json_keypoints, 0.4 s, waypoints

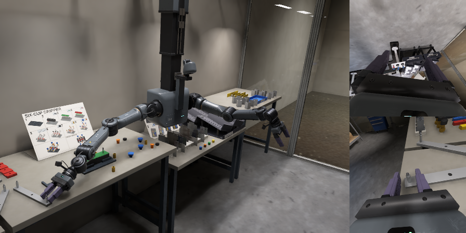R 314 -1062 887, 24 -88 -41, -97 -26 0, 40. L 807 307 978, 43 37 -83, -9 93 36, 94. Base. Camera 1464 -1425 1658, -67 68 -31, 70 71 5
{"right": {"points": [285.3, -956.6, 936.2, 343.0, -1054.4, 887.1, 284.8, -1070.2, 887.2]}, "left": {"points": [755.8, 263.6, 1077.2, 802.3, 360.3, 998.9, 812.3, 254.6, 957.3]}, "base": [0.0, 0.0, 0.000]}

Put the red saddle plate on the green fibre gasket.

{"right": {"points": [286.1, -957.0, 931.8, 342.8, -1055.4, 882.8, 284.4, -1070.7, 882.9]}, "left": {"points": [755.6, 263.6, 1077.9, 802.1, 360.2, 999.5, 812.1, 254.5, 958.0]}, "base": [0.0, -0.1, 0.000]}
